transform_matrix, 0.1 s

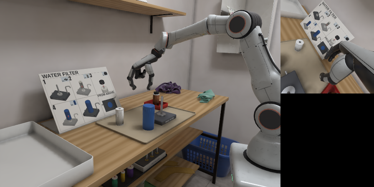R 674 -255 991, -1 -1 -100, 98 19 -1, 62, tips 21 25 176, 34 108 178, 9 108 178, -14 57 93, -30 56 84. Base. Camera 282 806 1240, 34 -91 -25, -93 -35 2
matrix: -0.186 0.982 -0.008 0.674 0.982 0.186 -0.008 -0.255 -0.007 -0.010 -1.000 0.991; gripper: 0.062; thumb: 0.021 0.025 0.176; index: 0.034 0.108 0.178; middle: 0.009 0.108 0.178; ring: -0.014 0.057 0.093; little: -0.030 0.056 0.084
base: 0.000 0.000 0.000

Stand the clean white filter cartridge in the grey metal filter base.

matrix: -0.188 0.982 -0.006 0.686 0.982 0.188 -0.003 -0.205 -0.001 -0.007 -1.000 0.991; thumb: 0.022 0.025 0.176; little: -0.030 0.056 0.085
